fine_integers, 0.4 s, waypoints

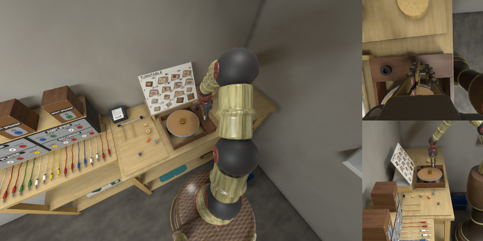R 536 -266 119, 0 -19 -98, -100 -2 0, 13. Base. Camera 45 159 900, 54 -24 -80, -41 -91 0
53588,-26603,11881,21383,-20994,2044,1260,0,0,0

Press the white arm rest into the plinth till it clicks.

53594,-26636,11811,21347,-20928,2068,3777,5,0,0
